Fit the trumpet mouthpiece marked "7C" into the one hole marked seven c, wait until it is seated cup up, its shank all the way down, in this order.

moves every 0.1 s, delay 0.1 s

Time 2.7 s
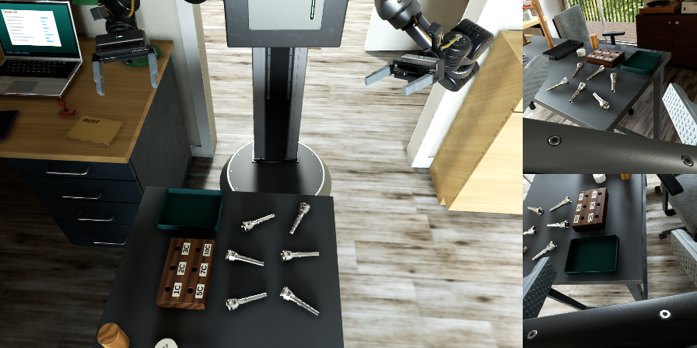C550 R423629425514550414401508488110e366576523 L569631429415507448454537580110e652671500

hold
R500498500 L500498500
R500494500e500494500 L500494500e500494500
R500487500e500488500 L500488500e500488501
R500481500e500481500 L500481500e500481501
R500476501e500477501 L500476501e501477499
R500471500e502473502 L500471500e502473497
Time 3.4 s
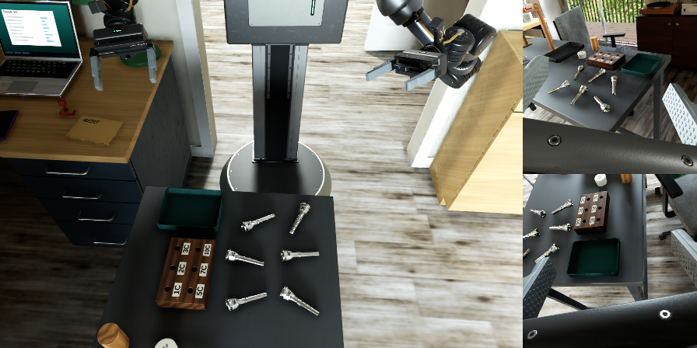C550 R423624425514550414401508488110e366569523 L569626429415507448454537580110e652664500

R500473500e501474501 L500473500e501474498
R500475500e501475501 L500474500e500475499
R500477500e500477500 L500477500e500477500
R500478500e500478500 L500478500e500478501
R500478500e500478500 L500478500e500478501
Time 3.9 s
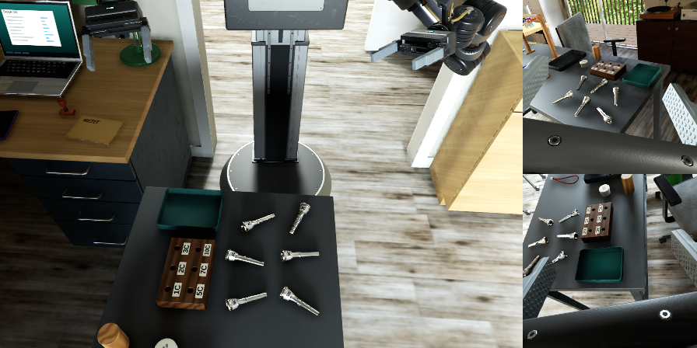C550 R423611425514550414401508488110e367556523 L569613429415507448454537580110e653652499

R500478500e500477500 L500477500e500478500
R500477500e500477500 L500477500e500478499
R500479500e500479500 L500479500e499479501
R500479500e499479500 L500479500e499479501
R500478500e500478500 L500478500e500478501
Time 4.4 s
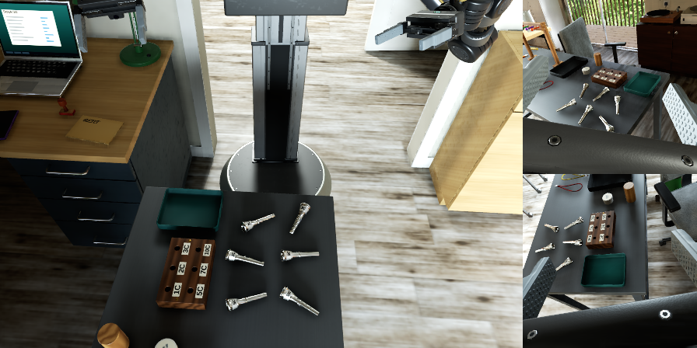C550 R423600425514550414401508488110e367545523 L569602429415507448454537581110e652641499

R500477500e500477500 L500477500e500477500
R500477501e500477500 L500477501e500477500
R500477501e500477500 L500476500e500477500
R500478500e499478500 L500478500e499478501
R500482500e498481498 L500482500e498481503
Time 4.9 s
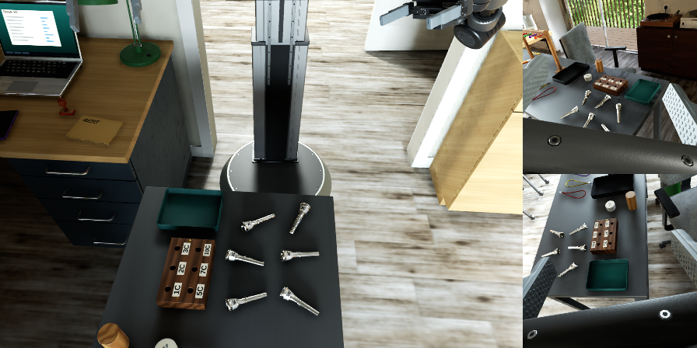C550 R423588426514550414401508488110e367534523 L569590429415507448454537580110e652629499

R500488500e498487498 L500489500e498487504
L500495500
hold
hold
hold
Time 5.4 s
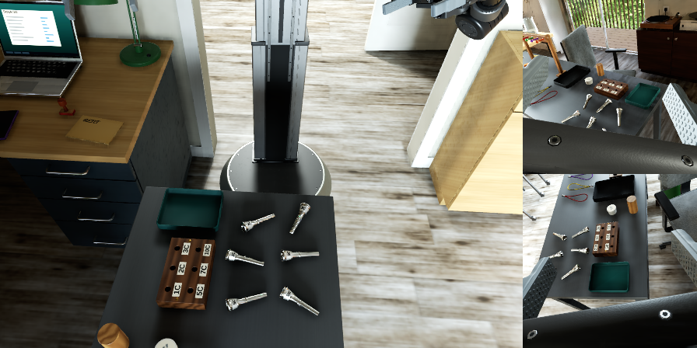C550 R423585426514550414401508488110e366531522 L569586429415507448454537581110e652626500

hold
R500499500
R499499500
R497500500500501498500
R493502500501503496500
R489503500502505494500
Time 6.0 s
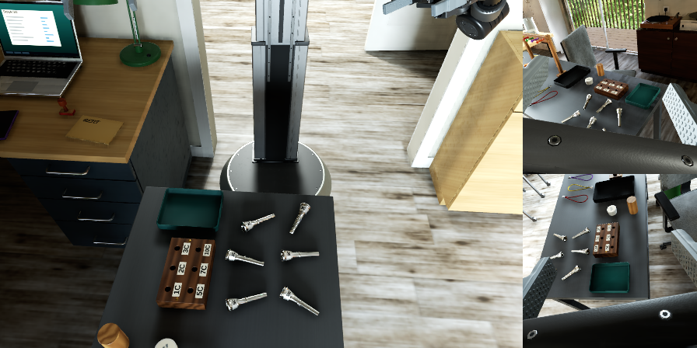C550 R422585425514550414401510490110e365532523 L569586429415507448454537581110e652626500

R486504500502507492500
R484506500502508489500e493516510
R483509500503509487500
R483511500503509485500
R484514499504510483500
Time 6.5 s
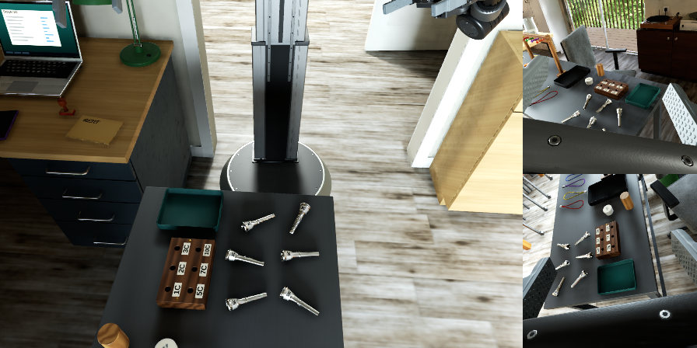C550 R414588425512551415404529504110e362541528 L569586429415507448454537580110e652626500

R487518498505510480500
R491520497506510479500e493534502
R498523495507508478500e493540499
R504525493508507477500e495541492
R512526491509506476500e498542487
